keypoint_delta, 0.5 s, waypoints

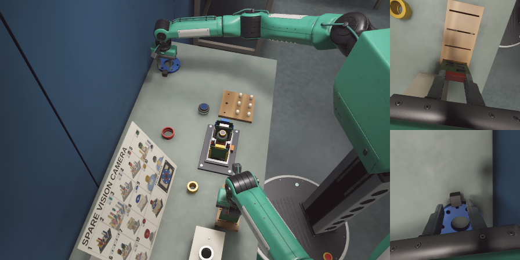R -106 1057 1060, 0 100 -1, -98 0 20, 42. L 153 990 337, 0 100 0, 98 0 -21, 35. Base. Camera 1115, 3 83 55, 100 -3 0

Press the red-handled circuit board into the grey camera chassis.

R500500500 L493407593467500510533500496 B500500500
